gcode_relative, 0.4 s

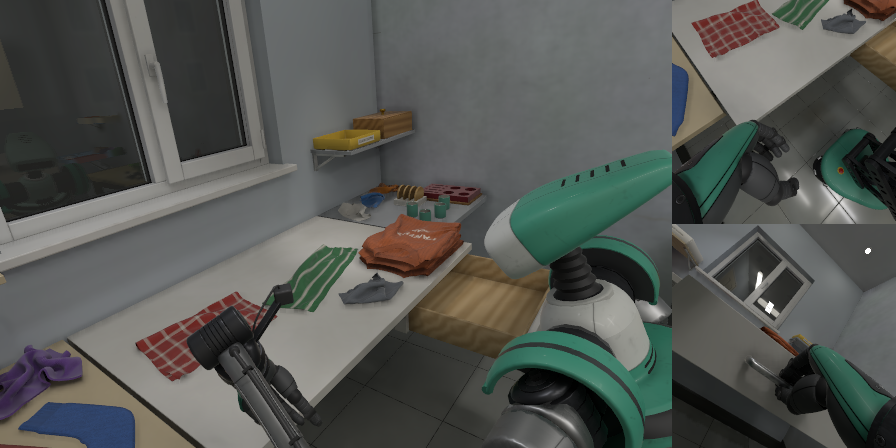R 212 -462 689, 84 0 -54, 54 2 84, 0, tips 15 43 123, 21 54 125, 5 51 125, -13 57 121, -28 59 110. L 424 395 949, -57 -28 -78, -82 30 49, 40, tips 15 -20 124, 21 -75 126, 4 -75 126, -13 -75 122, -28 -77 109. Base. Camera 47 728 1442, 60 -72 -35, -78 -61 -9

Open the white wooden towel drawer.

T1 G91 G1 X-8.9 Y0.0 Z5.3 A0.4 B-0.1 C0.3 S0.0
T1 M100 (thumb) -3.1 -22.9 10.1
T1 M100 (index) 0.7 13.8 5.3
T1 M100 (middle) -0.3 8.0 3.9
T1 M100 (ring) -0.3 4.7 1.7
T1 M100 (little) -0.5 4.5 0.7
T2 G91 G1 X21.7 Y-40.0 Z5.6 A3.3 B-9.1 C-3.7 S44.4
T2 M100 (thumb) -0.1 1.8 1.0
T2 M100 (index) 0.0 -2.1 0.0
T2 M100 (middle) 0.0 -0.9 0.0
T2 M100 (ring) 0.0 -2.1 0.0
T2 M100 (little) 0.0 -1.0 0.0
M100 (base) -0.2 0.1 -0.1
